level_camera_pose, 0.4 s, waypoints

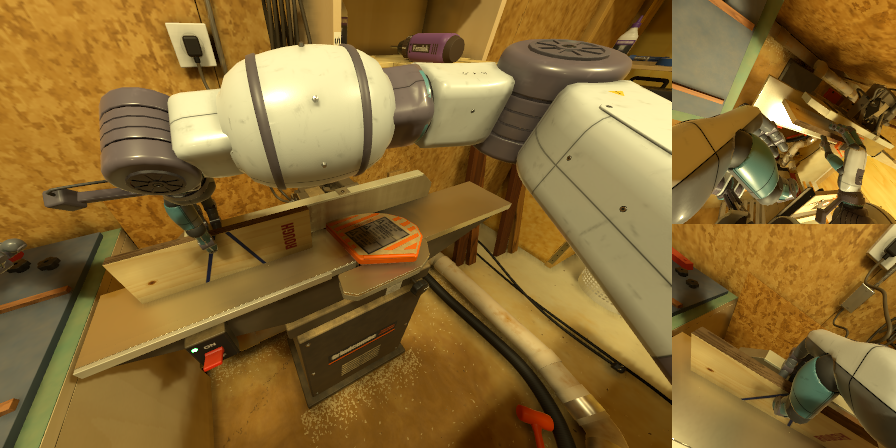R -257 311 332, 2 100 1, -43 0 90, 30, tips 21 33 153, 30 83 155, 6 83 154. L -455 187 210, 100 0 0, 0 -100 -1, 50, tips 22 -23 153, 30 -93 155, 5 -93 154. Base. Head 0 40. Camera 1260, 0 64 77, 100 0 0
R436578333502600501457500590030t500500500i500500500m500500500 L386547302600500500500400499050t500500500i500500500m500500500 B500500500 E500500

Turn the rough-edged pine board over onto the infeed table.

R436579333500600500456500590030
